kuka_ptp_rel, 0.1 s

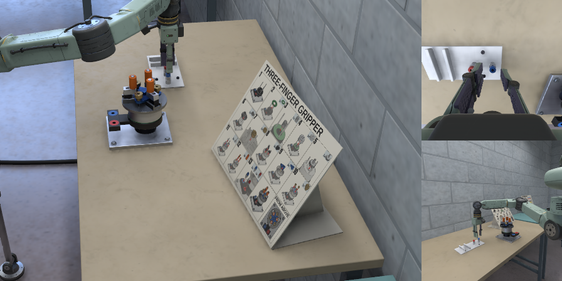R joints 16 107 -92 88 -74 89 -123, 715 266 76, 0 0 -100, 26 -97 0, 36. Torso joints 618. Base. Camera 982 -1629 1139, -5 81 -58, 100 8 3

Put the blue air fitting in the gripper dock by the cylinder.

PTP_REL {A1 0.10, A2 -0.36, A3 -0.28, A4 0.32, A5 -0.36, A6 -0.38, A7 -0.12}
